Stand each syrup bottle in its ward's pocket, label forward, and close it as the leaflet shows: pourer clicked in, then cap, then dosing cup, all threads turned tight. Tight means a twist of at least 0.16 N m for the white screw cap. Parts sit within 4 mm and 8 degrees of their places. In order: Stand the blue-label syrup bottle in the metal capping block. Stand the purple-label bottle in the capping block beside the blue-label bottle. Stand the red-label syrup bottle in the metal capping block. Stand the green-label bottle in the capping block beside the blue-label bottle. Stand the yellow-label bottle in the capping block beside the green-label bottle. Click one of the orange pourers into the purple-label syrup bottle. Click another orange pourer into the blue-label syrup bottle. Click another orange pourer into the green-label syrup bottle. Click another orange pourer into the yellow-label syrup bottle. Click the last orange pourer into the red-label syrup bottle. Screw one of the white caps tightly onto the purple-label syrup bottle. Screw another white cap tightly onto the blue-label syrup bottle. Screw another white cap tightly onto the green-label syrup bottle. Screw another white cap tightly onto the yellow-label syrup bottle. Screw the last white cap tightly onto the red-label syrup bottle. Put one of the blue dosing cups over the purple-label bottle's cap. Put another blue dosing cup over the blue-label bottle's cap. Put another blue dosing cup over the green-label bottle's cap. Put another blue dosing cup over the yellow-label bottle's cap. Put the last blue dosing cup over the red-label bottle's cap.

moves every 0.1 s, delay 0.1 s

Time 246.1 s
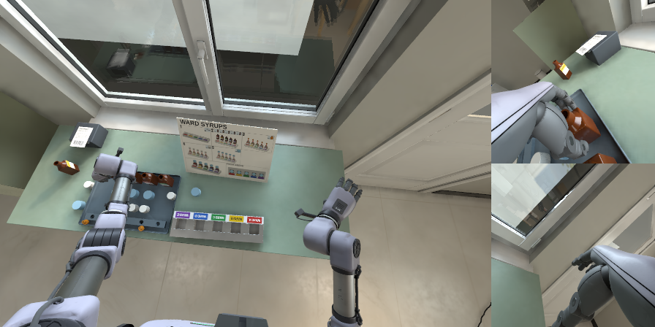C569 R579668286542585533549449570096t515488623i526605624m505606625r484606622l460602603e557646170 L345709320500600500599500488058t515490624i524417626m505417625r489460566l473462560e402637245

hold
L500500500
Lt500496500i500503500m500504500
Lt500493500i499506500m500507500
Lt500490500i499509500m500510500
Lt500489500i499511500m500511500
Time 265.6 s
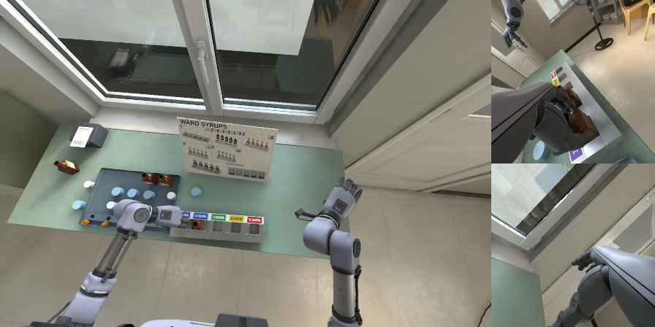C569 R579668286542585533549449570096t515488623i526605624m505606625r484606622l460602603e557646170 L426707264498600500400498510036t516479624i523428625m505428625r488457555l472460551e394637194

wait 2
Lt501485497i500507499m500506499
L500500500t500501500i500501500m500501500
Li500499500m500499500
L500499500
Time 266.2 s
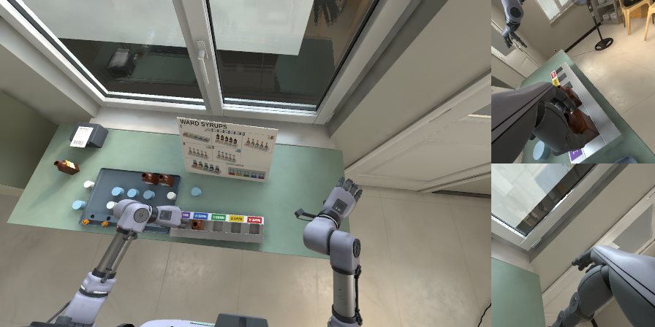C569 R579668286542585533549449570096t515488623i526605624m505606625r484606622l460602603e558646170 L426707264498600500400498510039t516481624i523427625m505427625r488457555l472460551e394637194

Lt500499500i500499500m500499500
Lt500501500i500499500m500499500
Lt500505500i500495500m500495500
Lt499509500i501492500m500492500r500502504l500501504
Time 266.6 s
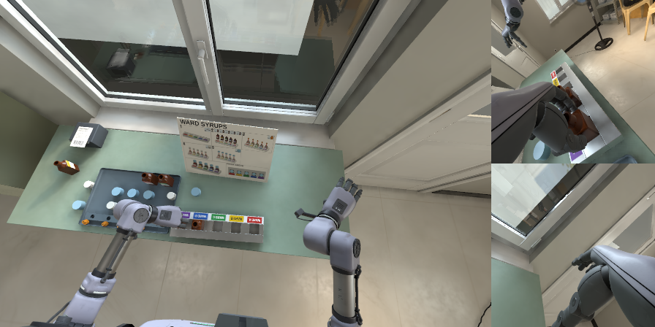C569 R579668286542585533549449570096t515488623i526605624m505606625r484606622l460602603e558646170 L426707264498600500401498510042t516482625i523425625m505425625r488457555l472460551e394637193

Lt499507500i501494500r500501505l501503505
L500496500t499500500i500500499m500499500r500501505l501502506
L500487500t500501500i500499500m500499500r500501506l500501504
L496476502500496500500t500501500i500498500m500498500l500500503
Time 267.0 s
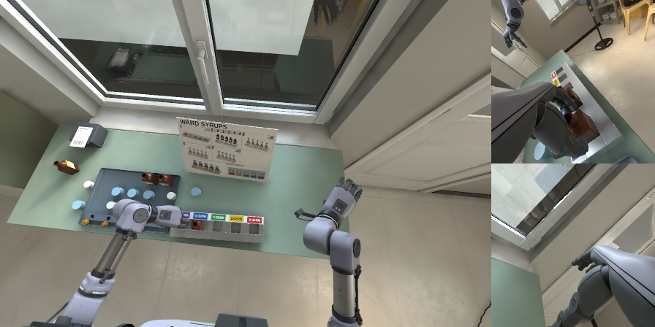C569 R579668286542585533549449570096t515488623i526605624m505606625r484606622l460602603e558646170 L426705264498600500401498510053t515488625i523420625m505419625r488458561l473462557e393636193

L487466504500488500500r500501504l500500502
L477466507500477500500i500498500r500501502
L466480510500465499500
L460493513500457499500
